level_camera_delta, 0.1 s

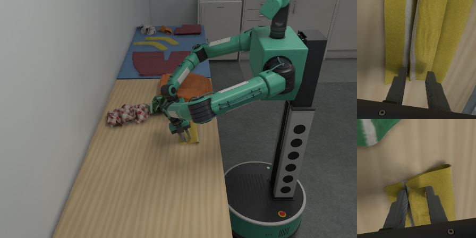R -4 1086 1601, 39 92 1, 92 -39 5, 28. L 14 1088 1397, 37 93 2, 93 -37 6, 28. Base. Camera 1896, -2 57 82, 100 3 0

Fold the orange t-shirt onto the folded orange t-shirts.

R499497500499500505500 L499497500500500504500 B500500500
